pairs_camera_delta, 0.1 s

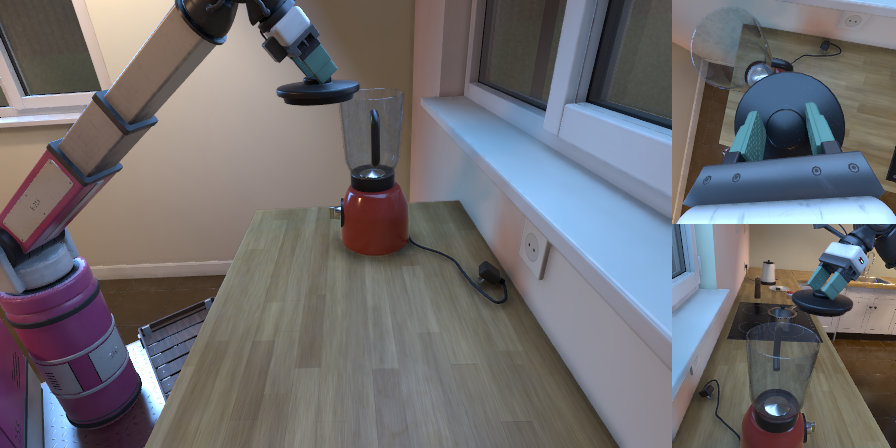R -29 -269 662, 61 59 54, 35 41 -84, 50. Camera 490, -6 -88 -46

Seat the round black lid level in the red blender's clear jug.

position x=+7 y=-13 z=+4 rotation rx=+0.0 ry=-0.8 rz=-0.5 grip=-10
